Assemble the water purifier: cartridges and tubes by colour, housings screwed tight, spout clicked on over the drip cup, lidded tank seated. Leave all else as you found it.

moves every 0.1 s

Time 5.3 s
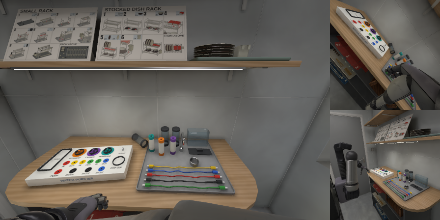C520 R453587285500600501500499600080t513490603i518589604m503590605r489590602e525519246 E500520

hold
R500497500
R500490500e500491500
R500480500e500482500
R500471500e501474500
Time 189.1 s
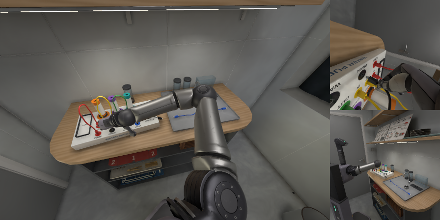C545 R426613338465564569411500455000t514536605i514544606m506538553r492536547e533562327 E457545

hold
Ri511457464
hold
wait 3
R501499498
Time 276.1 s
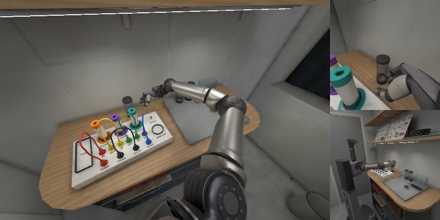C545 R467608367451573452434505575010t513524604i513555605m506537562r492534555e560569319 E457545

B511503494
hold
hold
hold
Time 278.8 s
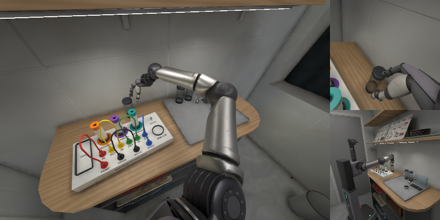C545 R455595371477594475428501570045t513517607i519573608m505576606r492534553e544555323 E457545

R448496516527493476500t499477497m500508499r500500503
R460511512520495483500t499477498
R475519507512497490500t500489498m500504500e467499501
R490517503506498496500e487505502
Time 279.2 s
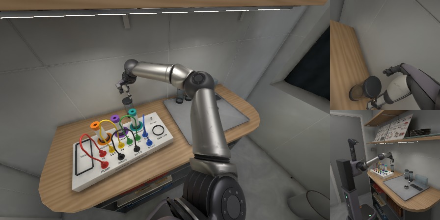C545 R443597377500600498424501565075t512495605i520581607m505584605r492534555e525549324 E457545

Re496505502
hold
hold
hold
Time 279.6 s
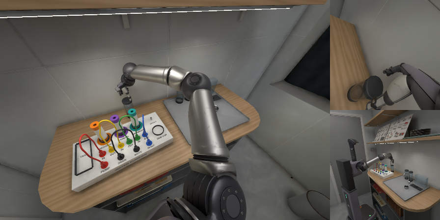C545 R442599377501600500423501564076t513494604i520581607m505585605r492534555e524550324 E457545

hold
hold
hold
R501498498
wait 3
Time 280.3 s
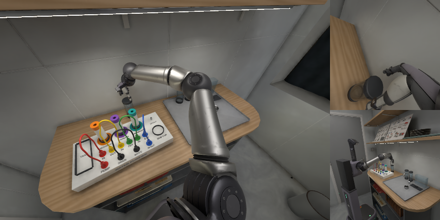C545 R442599377500600500423500564076t513494604i520581607m505585605r492534555e524549324 E457545

hold
R500509498
R500519498t500505500i500502499m500496500
R500526499t500506500m500495500
R500525499500501500500t500505500i500502499m500495500
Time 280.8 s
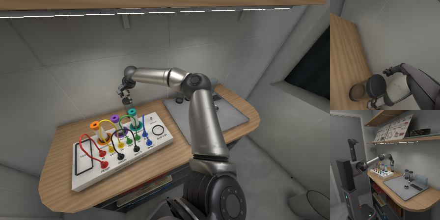C545 R442603377501600500423500564070t513498604i520580607m505582605r492534555e524551324 E457545

R500517499t500505500i500503498m500495500
Rt500505500i500503498m500495500
Rt500505500i500503498m500495500
Rt500505500i500508498m500495500
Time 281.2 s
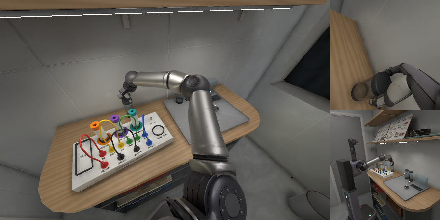C545 R442608377500600500424500565061t513504604i519579607m505576605r492534555e524552325 E457545

Rt500505500m500495500
Rt500505500m500495500
Rt500501500m500499500
Rt500513499i500494501m500494499r500500499
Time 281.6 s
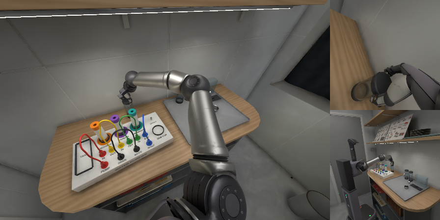C545 R442608377500600500424500565061t513506604i520587605m505573605r492534555e524552325 E457545

Rt501526496i500487503m500487498r500500497
Rt502534492i499483503m500482496
Rt502531493i499487502m500481496
Rt501531491i499488500m500476494r500500498
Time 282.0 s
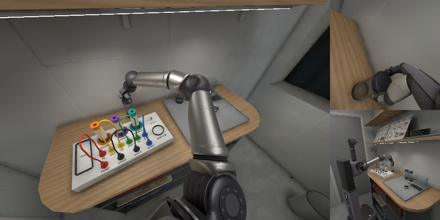C545 R442608377500600500424500565051t514512604i519576608m505575605r492534553e524552325 E457545

Rr500500498
Ri500490500r500500498
R499493498t501532491r500500498
R499483498500499500500
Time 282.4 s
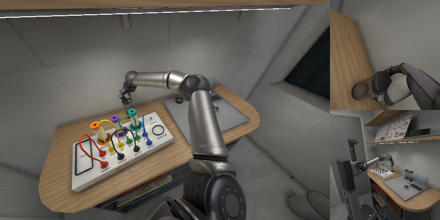C545 R442608377500600500424501565050t514512604i520575607m505575605r492534550e524552325 E457545

R497468494500493500500r500501498
R495456486500484500500
R491448478500474500500e504498499
R489445472501466500500i499491500r500501498
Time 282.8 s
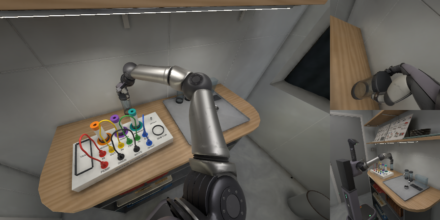C545 R441596374501600500416501554050t514512605i520575607m505575605r492535548e524550324 E457545

R488445468500462500500
R487446467500460500500
R486448465500459500500
R486450464500459501500
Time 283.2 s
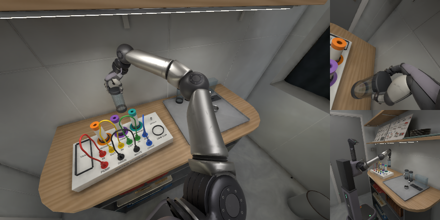C545 R437580364501600500401501515050t514512605i520575607m505575605r492536547e521549323 E457545

R485454463500459501500
R485459461500459501500
R484465459500459500500
R483471456500459500500
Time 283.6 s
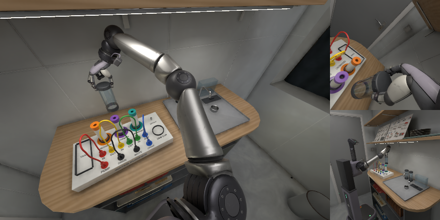C545 R432566352501600500405501470050t514512605i520575607m505575605r492536547e509546320 E457545

R482478453500459500500
R481486450500459501500
R481494449500461500500
R481502450500463500500
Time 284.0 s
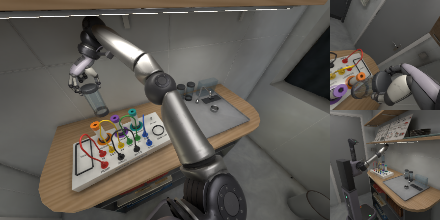C545 R426561338500600500428500431050t514512605i520575607m505575605r492536547e494545314 E457545

R483506456500469500500
R487508465500476500500
R492508477500485500500
R496505487500492500500
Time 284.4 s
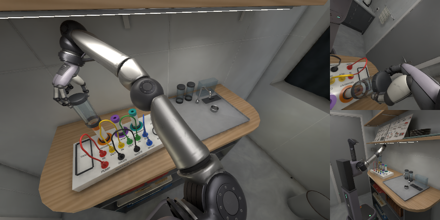C545 R422563326501600500451500413050t514512605i520575607m505575605r492536547e487547310 E457545

R498502493500496500500
hold
hold
hold
